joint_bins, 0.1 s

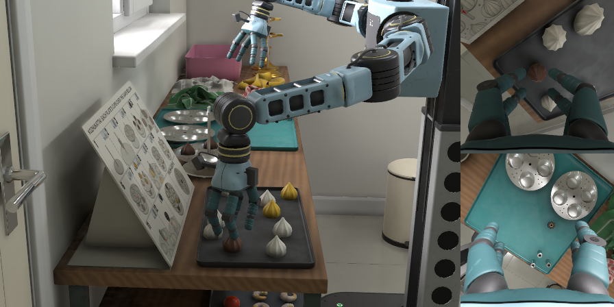R joints 76 82 -63 117 94 -83 90, 458 -313 221, 28 19 -94, 57 -82 0, 112, tips 19 -66 131, 19 66 131, -19 66 131, -19 -66 131. L joints 70 71 -78 51 -91 81 -141, 454 618 56, 0 0 -100, -50 -87 0, 33, tips 19 24 131, 19 -25 131, -19 -25 131, -19 25 131. Torso joints 651. Base. Camera 407 1781 564, 4 -95 -30, -100 -5 1

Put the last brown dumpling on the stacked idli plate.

128 128 128 128 128 128 128 255 128 128 128 128 128 128 128 128 128 128 128 128 127 128 128 129 129 126 129 75 128 128 128 128 128 128 128 128 128 128 128 128 128 128 128 128
